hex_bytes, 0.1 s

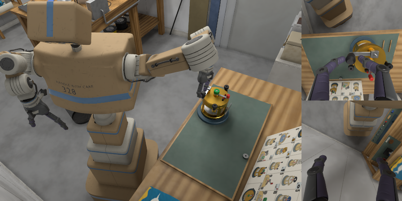R -484 714 543, 0 100 0, 99 0 -16, 126, tips 0 -74 146, 0 74 147. L 188 782 751, 0 100 0, 57 0 82, 31, tips 0 24 146, 0 -24 146. Base. Camera 999, -6 74 67, 100 8 0

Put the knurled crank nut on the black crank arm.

8008008008008008000008008008008008008007F37FF785802809801B1980081A8008007E6807800800800
